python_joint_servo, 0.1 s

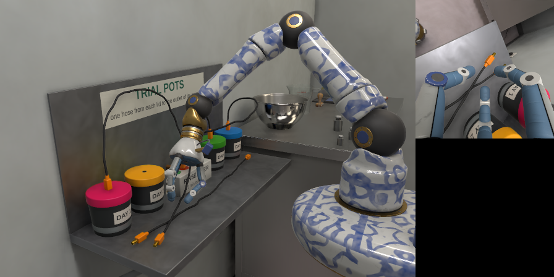R joints 29 43 47 108 12 40 -34, 479 209 93, -10 61 -79, 84 47 26, 36, tips 0 -26 147, 22 13 147, -22 13 146. Torso joints 534. Base. Camera 1 855 484, 49 -82 -29, -86 -51 -2
arm.servo_j([0.502, 0.751, 0.829, 1.879, 0.218, 0.706, -0.589])
arm.gripper.move(0.036)
arm.move_thumb(0.000, -0.026, 0.147)
arm.move_index(0.022, 0.013, 0.147)
arm.move_middle(-0.022, 0.013, 0.146)
torso.move(0.534)
base.move(0.000, 0.000, 0.000)

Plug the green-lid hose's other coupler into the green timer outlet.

arm.servo_j([0.473, 0.903, 0.863, 1.832, 0.216, 0.662, -0.684])
arm.move_index(0.023, 0.013, 0.147)
arm.move_middle(-0.023, 0.013, 0.146)
